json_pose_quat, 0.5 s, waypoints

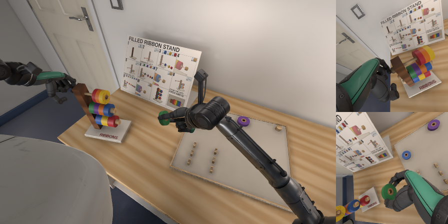R 542 -57 176, 11 89 -44, 61 -41 -68, 44, tips 15 17 124, 24 76 125, 7 77 125, -10 42 56, -22 41 51. L 559 318 208, 0 -18 -98, -100 4 -1, 19, tips 17 -24 106, 17 -71 108, 6 -44 74, -10 -40 66, -22 -39 59. Base. Camera 178 -152 601, 67 17 -72, 20 -98 -4
{"right": {"position": [0.542, -0.057, 0.176], "rotation": [0.483, -0.813, -0.247, -0.213], "gripper": 0.044, "thumb": [0.015, 0.017, 0.124], "index": [0.024, 0.076, 0.125], "middle": [0.007, 0.077, 0.125], "ring": [-0.010, 0.042, 0.056], "little": [-0.022, 0.041, 0.051]}, "left": {"position": [0.559, 0.318, 0.208], "rotation": [0.061, 0.690, -0.719, 0.063], "gripper": 0.019, "thumb": [0.017, -0.024, 0.106], "index": [0.017, -0.071, 0.108], "middle": [0.006, -0.044, 0.074], "ring": [-0.010, -0.040, 0.066], "little": [-0.022, -0.039, 0.059]}, "base": [0.000, 0.000, 0.000]}

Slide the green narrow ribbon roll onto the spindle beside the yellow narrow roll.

{"right": {"position": [0.569, 0.067, 0.206], "rotation": [0.617, -0.691, -0.258, -0.276], "gripper": 0.030, "thumb": [0.016, 0.034, 0.121], "index": [0.023, 0.066, 0.123], "middle": [0.006, 0.068, 0.123], "little": [-0.021, 0.041, 0.052]}, "left": {"position": [0.560, 0.318, 0.207], "rotation": [0.065, 0.690, -0.719, 0.061], "index": [0.017, -0.071, 0.107], "ring": [-0.010, -0.041, 0.065], "little": [-0.021, -0.038, 0.059]}}
